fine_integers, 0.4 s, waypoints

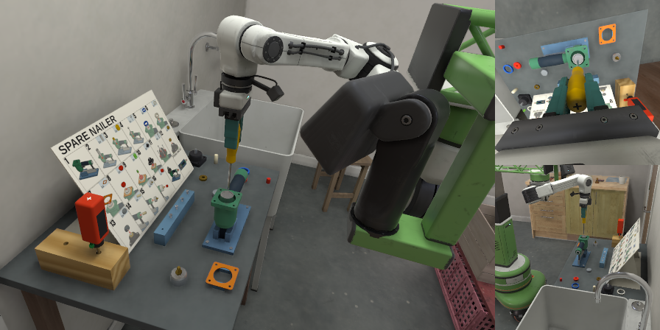R 704 -145 320, -2 0 -100, -6 100 0, 27. Base. Camera 523 485 657, 18 -83 -52, -95 -28 11
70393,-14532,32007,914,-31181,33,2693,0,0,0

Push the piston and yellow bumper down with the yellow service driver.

70451,-14495,30721,912,-31186,21,1575,-7,1,0
